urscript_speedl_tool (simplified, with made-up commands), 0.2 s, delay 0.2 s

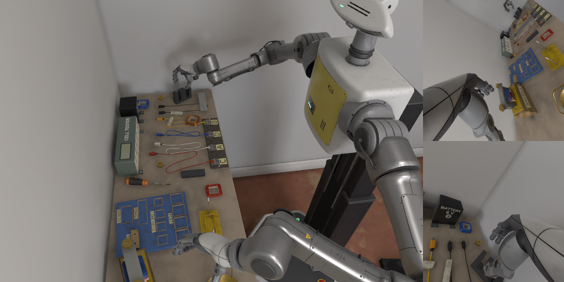R -154 947 1355, -25 96 14, -78 -28 55, 50, tips 13 19 134, 26 85 136, 6 85 135, -10 43 71. L -31 768 322, -44 87 -25, 61 8 -79, 104, tips 9 10 133, 25 -112 135, 6 -113 135, -11 -113 131. Base. Camera 1109, 0 71 70, 100 0 0

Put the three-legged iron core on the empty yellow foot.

right: speedl(in_tool([-0.083, 0.084, 0.088, 0.47, -0.13, 0.46]), a=5)
right: rq_move(143)
right: set_thumb([0.001, 0.008, 0.000])
right: set_index([0.000, 0.000, 0.000])
right: set_middle([0.000, -0.005, 0.000])
right: set_ring([0.000, 0.000, 0.000])
left: speedl(in_tool([0.000, -0.002, -0.001, 0.00, 0.00, 0.00]), a=5)
left: rq_move(0)
left: set_thumb([0.000, 0.000, 0.000])
left: set_index([0.000, 0.000, 0.000])
left: set_middle([0.000, 0.000, 0.000])
left: set_ring([0.000, 0.000, 0.000])
set_base([0.000, 0.000, 0.00])
